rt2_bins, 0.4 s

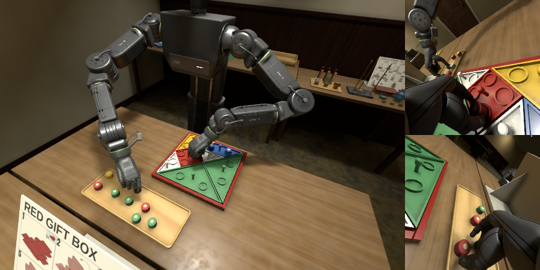R 573 45 42, 0 0 -100, 50 87 0, 22, tips 12 15 105, 12 63 106, 5 37 62, -8 34 56, -18 32 50. L 345 166 48, 0 0 -100, -71 71 0, 13, tips 13 -21 104, 13 -56 105, 6 -37 53, -8 -35 47, -18 -35 43. Base. Camera 834 388 594, -72 -30 -63, -43 90 7

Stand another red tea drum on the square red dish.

0 128 128 117 128 128 126 217 128 134 128 128 121 128 128 128 128 128 128 128 128 128 128 128 129 122 128 128 128 255 128 132 129 127 124 130 128 128 128 128 128 128 128 128 128 128 128 128
